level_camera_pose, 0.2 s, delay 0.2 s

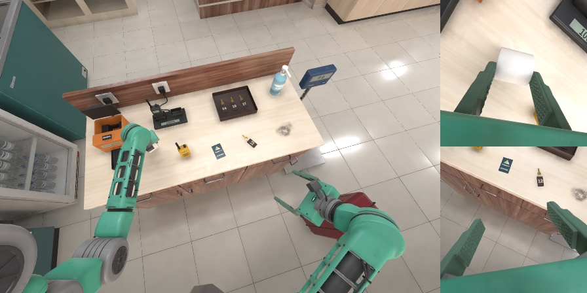R 235 583 86, -39 77 51, 60 -20 77, 104. L -356 779 324, -19 95 25, 79 0 61, 54. Base. Camera 877, 0 93 38, 100 0 0
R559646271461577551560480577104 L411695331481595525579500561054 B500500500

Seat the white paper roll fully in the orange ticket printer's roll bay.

R559646272 L396676336486596525588501548044
